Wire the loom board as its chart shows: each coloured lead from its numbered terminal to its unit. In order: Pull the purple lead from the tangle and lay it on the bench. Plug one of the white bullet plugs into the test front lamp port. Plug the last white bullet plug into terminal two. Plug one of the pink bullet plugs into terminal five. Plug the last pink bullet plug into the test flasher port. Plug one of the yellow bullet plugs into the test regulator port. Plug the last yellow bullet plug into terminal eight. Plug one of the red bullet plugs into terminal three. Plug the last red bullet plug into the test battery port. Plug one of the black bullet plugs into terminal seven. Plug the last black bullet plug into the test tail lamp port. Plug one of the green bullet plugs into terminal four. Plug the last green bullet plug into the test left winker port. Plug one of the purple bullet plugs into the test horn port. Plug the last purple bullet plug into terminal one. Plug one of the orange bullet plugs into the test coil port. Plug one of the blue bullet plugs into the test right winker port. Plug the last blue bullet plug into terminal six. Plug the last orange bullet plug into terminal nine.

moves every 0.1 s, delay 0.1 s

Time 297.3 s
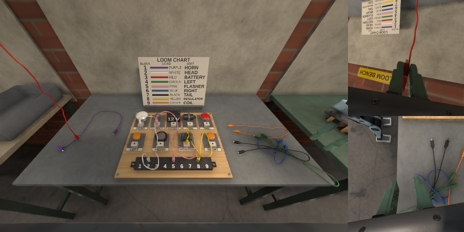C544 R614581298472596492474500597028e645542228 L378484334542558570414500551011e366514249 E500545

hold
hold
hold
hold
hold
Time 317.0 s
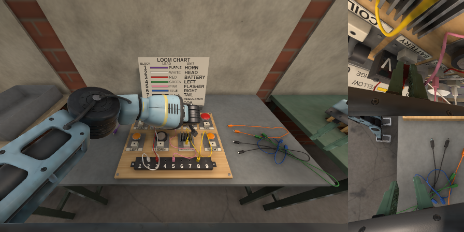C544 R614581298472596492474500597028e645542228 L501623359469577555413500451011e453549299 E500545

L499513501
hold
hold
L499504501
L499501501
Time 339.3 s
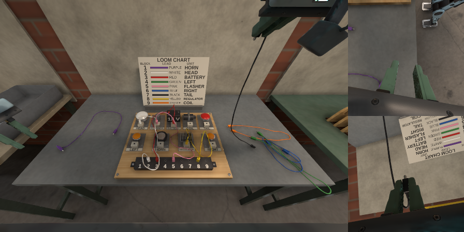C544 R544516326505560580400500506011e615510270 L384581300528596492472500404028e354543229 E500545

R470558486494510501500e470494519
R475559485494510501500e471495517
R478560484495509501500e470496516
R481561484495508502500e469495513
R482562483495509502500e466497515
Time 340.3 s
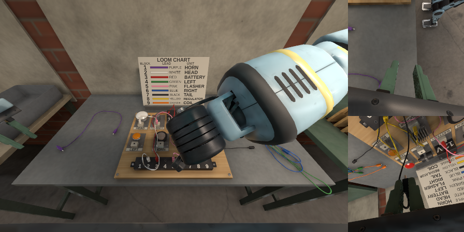C544 R521581309527574562408500540011e578511291 L384581300528596492472500404028e354543229 E500545

R488557487496506502500
R492548491497505502500e479530510
R495542494
R497539497499502501500
R498535498499502501500
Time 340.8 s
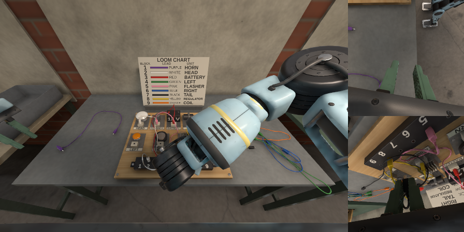C544 R516608303531578555412500548011e564529298 L384581300528596492472500404028e354543229 E500545

R500529499499502501500
R500519500e500519502
hold
R500501500
hold
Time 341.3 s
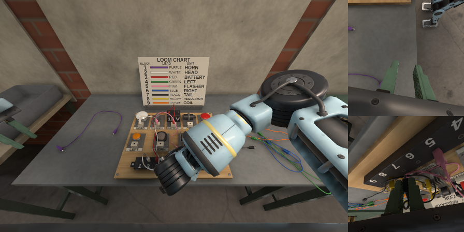C544 R516619303531579553414500550011e562539300 L384581300528596492472500404028e354543229 E500545

hold
hold
R501504500501500499500
R501508500
R501509500
R500508501
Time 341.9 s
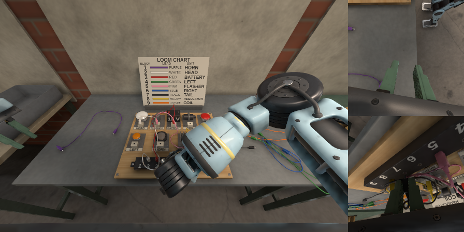C544 R516621303532578554414500551011e561541300 L384581300528596492472500404028e354543229 E500545

R500508500
R500508500
R499509499
R499510499
R499510499
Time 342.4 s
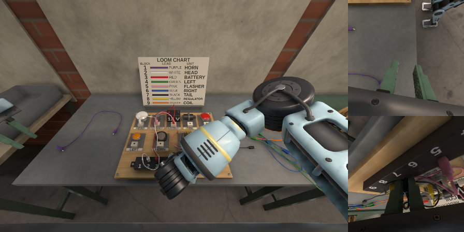C544 R516624304533576556414500551011e560543300 L384581300528596492473500404028e354543229 E500545

hold
R500506499
R500503499
hold
hold
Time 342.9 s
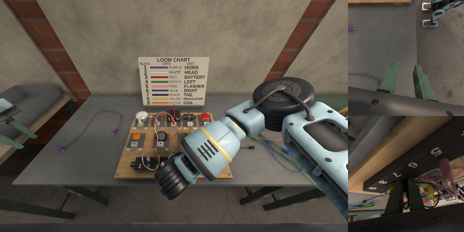C544 R516623303532577555414500551011e560543300 L384581300528596492472500404028e354543229 E500545

R499503499
hold
R499502499
R499499499
R499495499
R499494499
R499495500
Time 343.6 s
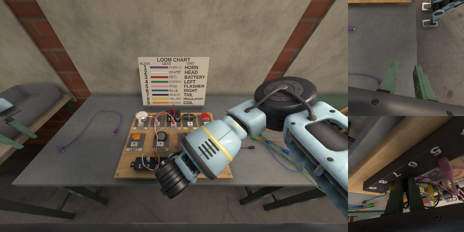C544 R516623303532578554414500551011e561543300 L384581300528596492472500404028e354543229 E500545

R499498502500500500500
R500499505e500495500
R500500506
R500500506
R500500507
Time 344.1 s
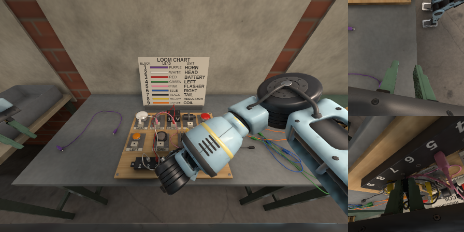C544 R516621305532578554414500551011e561541300 L384581300528596492472500404028e354543229 E500545

R500500506
R500500504
R500500501
R500500495
R500499490
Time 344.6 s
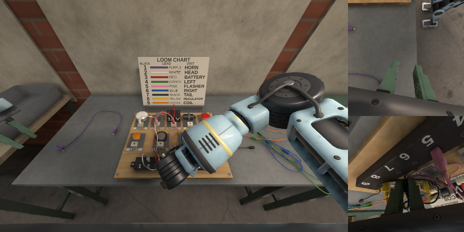C544 R516621307532578554414500551011e562541300 L384581300528596492472500404028e354543229 E500545

R500497490
R500496493
R500497496
hold
hold
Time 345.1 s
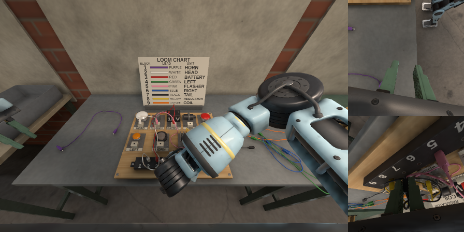C544 R516620303532578554414500551011e561541300 L384581300528596492472500404028e354543229 E500545

hold
R500504500
R500508500
R500510500
R500509500
R499510500499500501500
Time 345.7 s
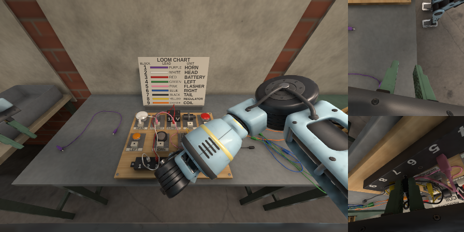C544 R516622303532577554414500551011e561543300 L384581300528596492472500404028e354543229 E500545

R499511500e499504500
R499511500
R499509500
R499506500
R499502500
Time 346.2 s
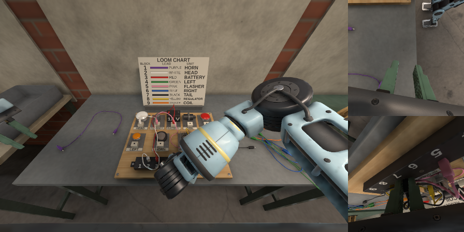C544 R516624304533577555414500551011e559544300 L384581300528596492472500404028e354543229 E500545

R499501500
hold
hold
R499504500
R499506500
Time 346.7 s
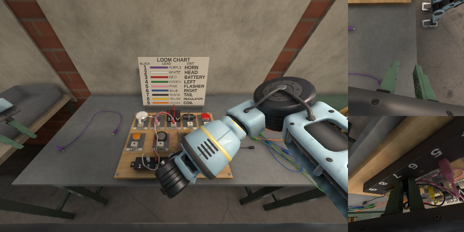C544 R516624303532578554414500551011e560543300 L384581300528596492472500404028e354543229 E500545

R499509500
R499510500
R499510500
hold
R499505500
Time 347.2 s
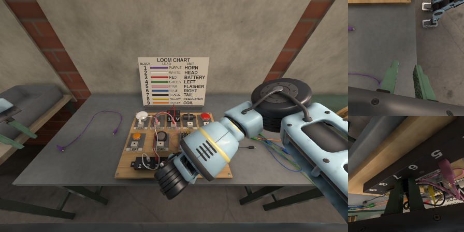C544 R516625304533577555414500551011e559544300 L384581300528596492472500404028e354543229 E500545

R499501500
R499500500
hold
hold
hold
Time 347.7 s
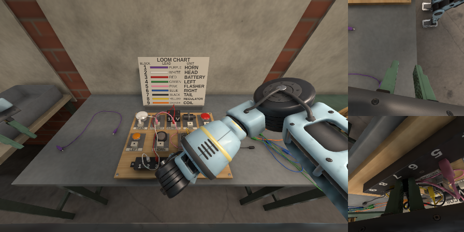C544 R516624303532578554414500551011e561544300 L384581300528596492472500404028e354543229 E500545

R499500499500500500510
hold
hold
hold
R500499500
R498491496
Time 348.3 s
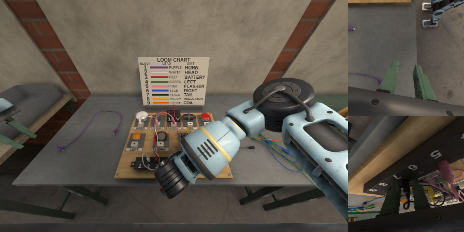C544 R516624303532578554414500551021e560544300 L384581300528596492472500404028e354543229 E500545

R495480491499499501500e498486499
R494469489497495502500e504477498
R497464491494491503507e518472497
R503465496489486505500
R510469501484482506500
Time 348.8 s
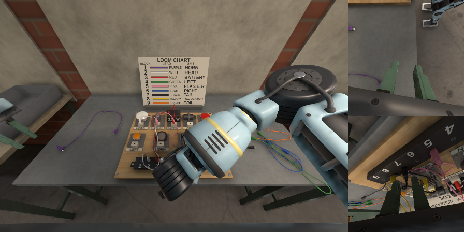C544 R514613299526581552410500545022e564535299 L384581300528596492472500404028e354543229 E500545

R517480503480482506500
R521491503477484506500
R523499503475487505500
R524502504474487504500
R525503504474487503500
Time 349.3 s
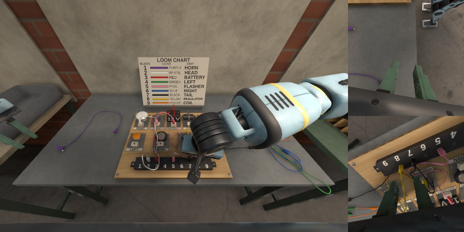C544 R523603300504597523401500516028e595530292 L384581300528596492472500404028e354543229 E500545

R527502503475486501500
R527502503476484499500
R528501504477481498500
R528500504480479497500
R529500505483477496500
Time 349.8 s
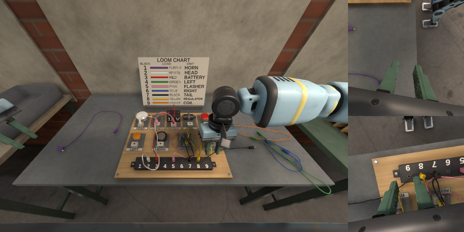C544 R537604302503598478401500488028e606537287 L384581300528596492473500404028e354543229 E500545

R528500505486476495500e490500506
R527500506487474494500
R526499507490473493500
R526500508492473494500e489493505
R525500509494473494500e489486504
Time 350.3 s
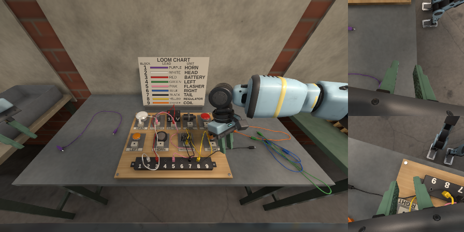C544 R552604305526588460416500445028e603538289 L384581300528596492472500404028e354543229 E500545

R524499509495472494500e489482503
R523500509496472494500e491485502
R523499510497471494500e495488500
R523500510497472494500e498491499
R523501511498472493500e501493498
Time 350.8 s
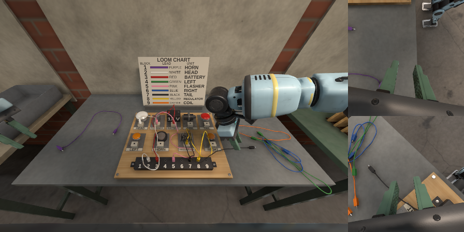C544 R565604310553580473455500411028e598530290 L384581300528596492472500404028e354543229 E500545

R522504511498472492500
R520507511499473491500
R519513511500475489500
R517516510500478488500
R512514507501484490500
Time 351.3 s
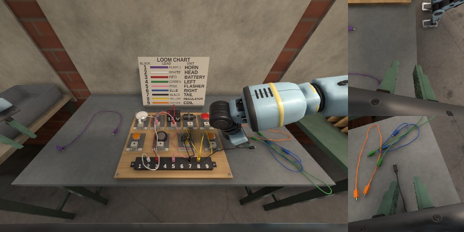C544 R576607316572570503503500400028e599529290 L384581300528596492472500404028e354543229 E500545

R508510504501489493500
R503506502
R501502501500498499500
hold
hold
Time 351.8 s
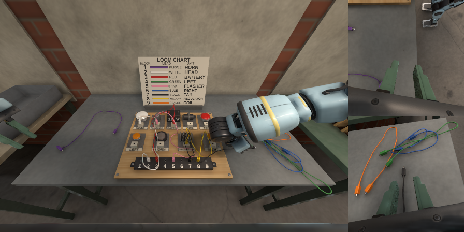C544 R580611318577562517521500402028e597531291 L384581300528596492472500404028e354543229 E500545

R500500500
hold
R501500500
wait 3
R505505502500502500500
R512512505500503500500
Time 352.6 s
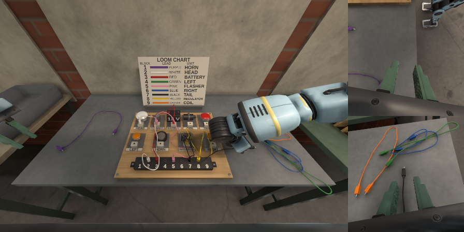C544 R580611318577562517521500402028e597531291 L384581300528596492472500404028e354543229 E500545

R521520508500505500500
R527525510500506500500
R530528511500507500500
R529528511500506501500e513523495
R523524508501505501500e511523495
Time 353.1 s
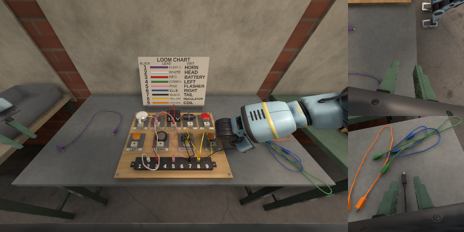C544 R592622322578561509512499401028e601538290 L384581300528596492472500404028e354543229 E500545

R518521506501504500500e508522496
R511519504e505521497
R506517501500501500500e503517498
R502511500
R500506500
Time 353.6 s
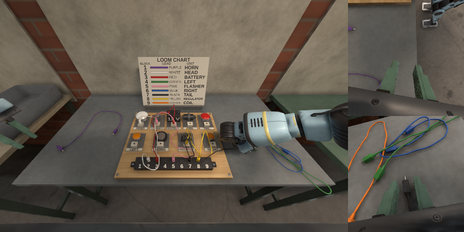C544 R600634325579562504505500400028e605550288 L384581300528596492472500404028e354543229 E500545

R500502501
hold
hold
R500502500500499500472
hold
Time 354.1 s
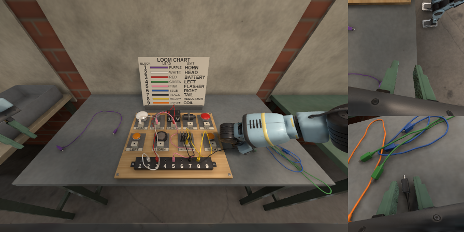C544 R600635325579562504505500400028e605551289 L384581300528596492472500404028e354543229 E500545

hold
hold
hold
R500501501500500501500
hold
hold
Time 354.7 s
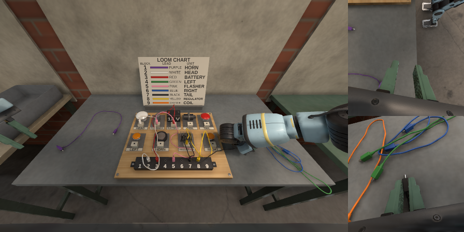C544 R600635325579562504505500400011e605551289 L384581300528596492472500404028e354543229 E500545

hold
R499492501500500502500
R497480502500501505500
R495464503500502508500
R493452503500503511500
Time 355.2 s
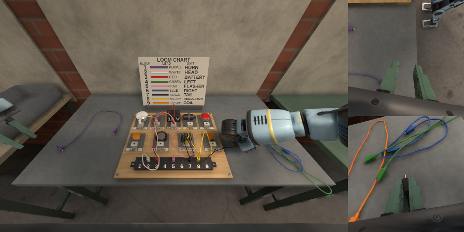C544 R599629326575566503505500400011e607548287 L384581300528596492472500404028e354543229 E500545

R490444505500503514500e519466484
R486443508499504517500e516468484
R479446512499505521500e512474486
R474452516500505524500e507480490
R470464519501505526500
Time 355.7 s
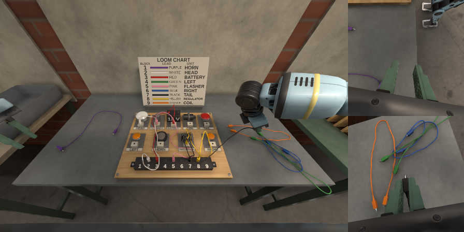C544 R591600331551586499498500400011e616532280 L384581300528596492472500404028e354543229 E500545

R466474522502506528500
R464484523502506528500
R463488525503505528500
R462491525504505528500
R462491526504506528500
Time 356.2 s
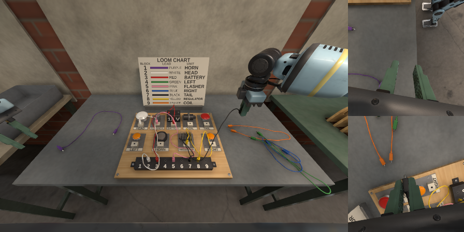C544 R573589343503600500488500401011e616531279 L384582300528596492472500404028e354543229 E500545

R463494526505506527500e497512505
R464498525505506527500e498513504
R465510524506506527500
R469524522506505525500
R479544515505504519500
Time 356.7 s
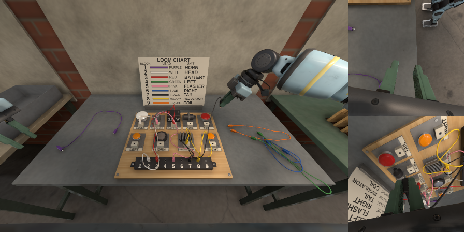C544 R553589356455589510477500403011e614539282 L384581300528596492472500404028e354543229 E500545

R489557508504503512500
R495555503502502507500e500530497
R498546500501501504500e497522500
R499535499
R500527499
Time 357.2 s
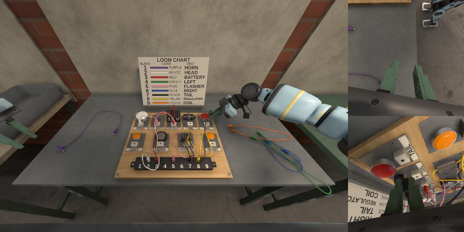C544 R548614359441579516473500404011e614556282 L384581300528596492473500404028e354543229 E500545

R500514500
R500505500
hold
hold
R499504501501500501500
R498508501501500503500
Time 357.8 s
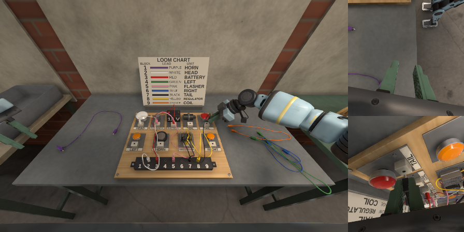C544 R548619359441579517473500404011e613560282 L384581300528596492472500404028e354543229 E500545

R499511501
R500511500
R499510500
R499514500
hold
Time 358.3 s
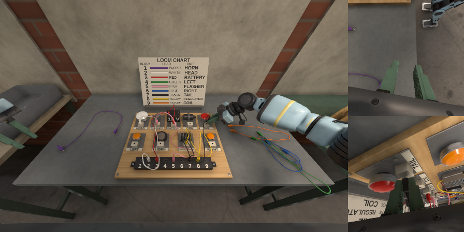C544 R548622361438576518473501404011e612563282 L384581300528596492472500404028e354543230 E500545

hold
R499512499
R499509499
hold
hold
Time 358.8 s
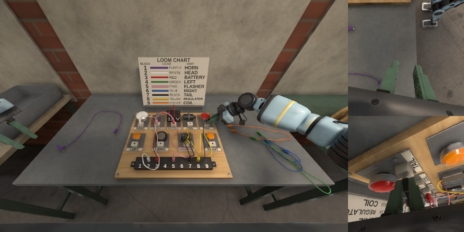C544 R548622360438576518473500404011e612563282 L384581300528596492472500404028e354543229 E500545

hold
R500505500500500499500
R500502500500500500500
R500501500
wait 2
R499499500500500499500
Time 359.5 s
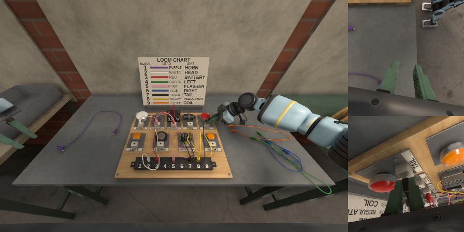C544 R548622360438576518473501404011e613563281 L384581300528596492472500404028e354543229 E500545

R497497500499500499500
R497500500
R499505500
R500506500
hold
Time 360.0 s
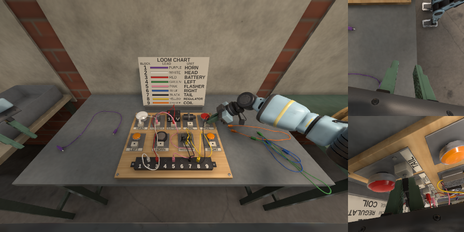C544 R547622360438577517473500404011e612563282 L384581300528596492472500404028e354543229 E500545

hold
hold
R501505499
R501508499
R501510499
R501512499e497502503
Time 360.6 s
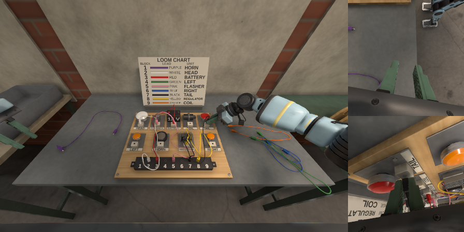C544 R547623360438576518473500404011e612564282 L384581300528596492472500404028e354543229 E500545

hold
hold
R501504499
R501501499
hold
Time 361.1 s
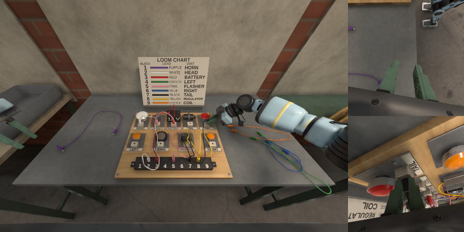C544 R547624360438576518473500404011e612564282 L384581300528596492472500404028e354543229 E500545

hold
hold
R501500499500500499510
hold
hold
hold
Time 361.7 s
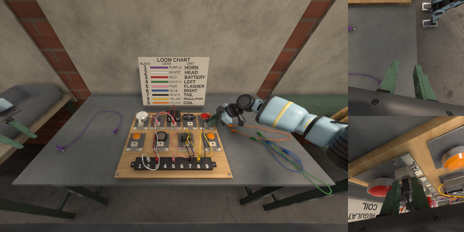C544 R547624360439577518473501404021e612563282 L384581300528596492472500404028e354543229 E500545

R502496500
R506488498
R511477497
R513467497
R510457498e511478495
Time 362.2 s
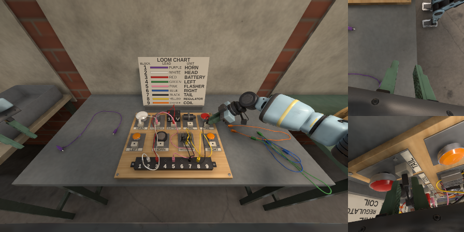C544 R550619359439577518473501404021e614561280 L384581300528596492472500404028e354543229 E500545

R505448499e508474497
R501443499e505473499
R500445500e503476499
R500453500e500480502
R500467500
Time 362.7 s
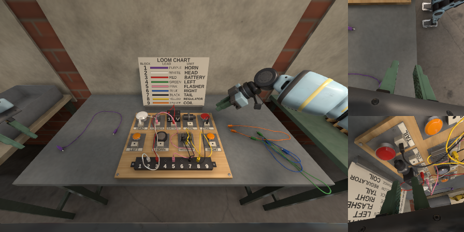C544 R553592358439577518473501404021e619548278 L384581300528596492472500404028e354543229 E500545

R500481500
hold
hold
hold
hold
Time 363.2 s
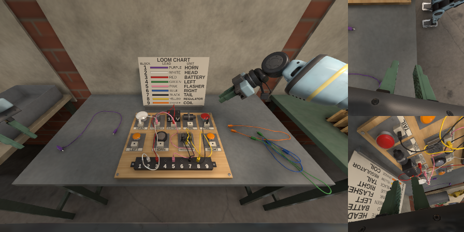C544 R553583358439577517473501404021e618544278 L384581300528596492472500404028e354543229 E500545

hold
R500500500499500501500
R500500500498502501500
R501501500496504502500
R503502499495506503500
R504502499493508504500e503508497
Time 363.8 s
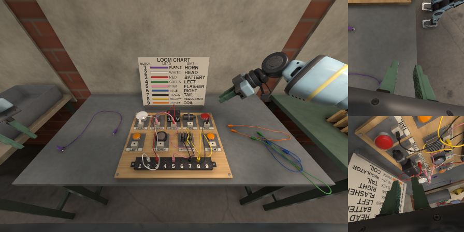C544 R553583358438577517469496405021e618544279 L384581300528596492472500404028e354543229 E500545

R505502498491510505500e503511497
R507504498489512505500e504512495
R508503498488514506500e504512496
R509505498486516507500e505512495
R510505498484518508500e505513494
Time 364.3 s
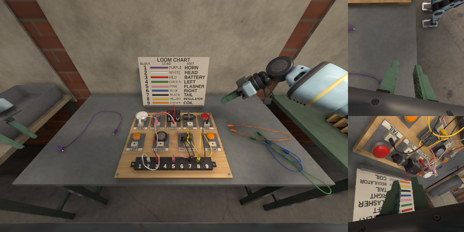C544 R557584357434573516451475416021e620550277 L384581300528596492472500404028e354543229 E500545

R513505497483519508500e506514493
R515505497482520509500e506515491
R517506496480521509500e506516490
R519506496479522510500e507515490
R521507495477523510500e507516488
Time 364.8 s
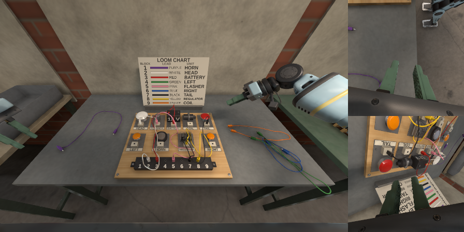C544 R564587356429568518433442454021e623557273 L384581300528596492472500404028e354543229 E500545

R523506494476524510500e507515487
R525506493476524510500e508514486
R527509492475525510500e508514485
R528507492475525510500e508512485
R529506491475525510500e508511484
